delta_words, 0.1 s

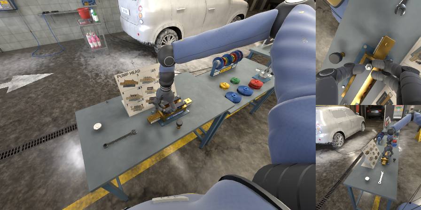R 40 591 516, 0 100 0, -84 0 55, 14, tips 0 -20 158, 15 17 160, -15 17 160. Base. Head -15 46. Camera 696, 0 72 69, 100 0 0

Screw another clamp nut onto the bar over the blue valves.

R right 1 away 1 ccw 25 open 1t500500500i500500500m500500500 B500500500
